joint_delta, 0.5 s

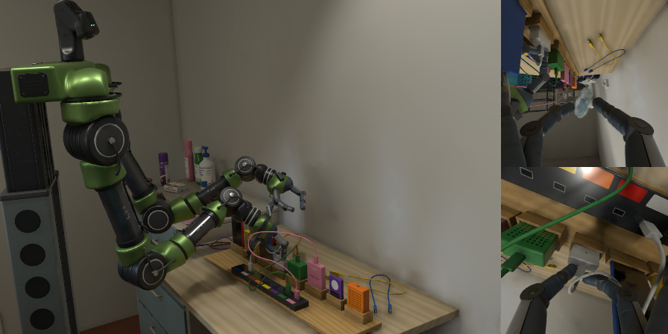R joints -33 8 105 -47 -79 -98, 577 -7 91, 43 14 -89, -67 72 -21, 55, tips 0 -19 147, 12 104 128, -12 3 140. L joints 1 16 102 -141 56 26, 664 63 212, 24 -81 -53, 97 19 15, 66, tips 0 20 145, 12 -104 128, -12 -21 146. Torso joints 559. Base. Camera 161 -1550 748, 21 95 -23, 97 -23 -5

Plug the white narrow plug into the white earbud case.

R502504501502490493485t500512496i500500500m500482489 L500501500499501501499i500500500m500500500 B500500500
